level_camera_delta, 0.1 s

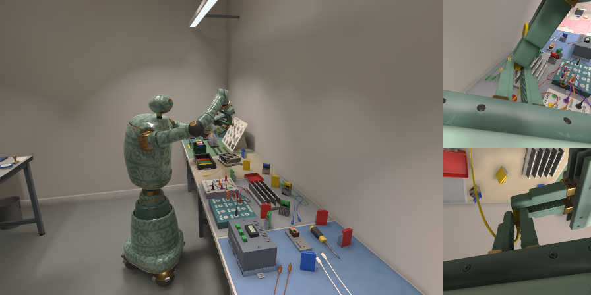R 49 320 1726, 22 85 48, -67 -22 71, 10. L 47 344 1741, 68 20 -71, -74 22 -64, 11. Base. Camera 730, 0 28 96, 100 1 0

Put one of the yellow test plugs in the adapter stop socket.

R500500500500500500490 L500500500499501500510 B500500500
